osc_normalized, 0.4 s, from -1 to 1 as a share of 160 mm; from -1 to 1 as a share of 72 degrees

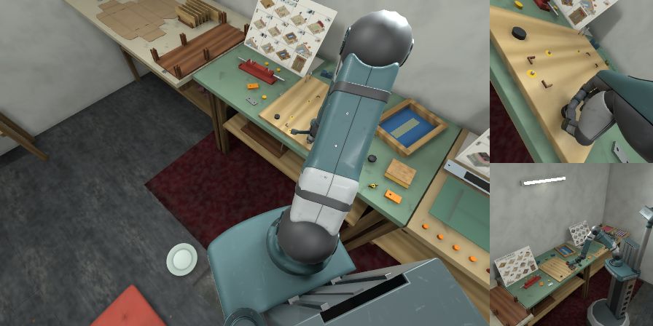R 426 -292 4, 2 -1 -100, 75 -66 2, 0, tips 17 39 105, 20 50 106, 7 44 67. Base. Camera -9 165 765, 48 -18 -86, -35 -94 1

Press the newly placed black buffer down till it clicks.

[0.016, 0.007, 0.070, -0.002, 0.000, -0.001, 1.00, 0.001, -0.008, 0.005, 0.000, 0.015, 0.003, 0.000, 0.000, 0.000, 0.000, 0.000, 0.000]
